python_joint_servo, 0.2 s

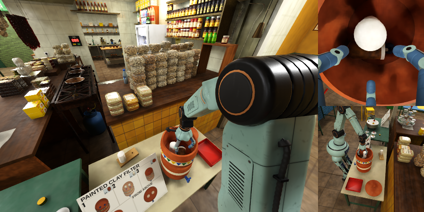R joints 15 12 123 3 39 48, 365 -102 318, -1 0 -100, 42 -91 0, 83, tips 0 -50 147, 43 25 147, -42 24 146. Torso joints 300. Base. Camera 52 177 889, 76 -31 -58, -38 -92 0
arm.servo_j([0.269, 0.204, 2.153, 0.044, 0.689, 0.836])
arm.gripper.move(0.083)
arm.move_thumb(0.000, -0.050, 0.147)
arm.move_index(0.043, 0.025, 0.147)
arm.move_middle(-0.042, 0.024, 0.146)
torso.move(0.300)
base.move(0.000, 0.000, 0.000)

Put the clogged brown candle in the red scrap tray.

arm.servo_j([0.267, 0.244, 2.170, 0.047, 0.630, 0.832])
arm.move_index(0.043, 0.024, 0.147)
arm.move_middle(-0.043, 0.025, 0.146)
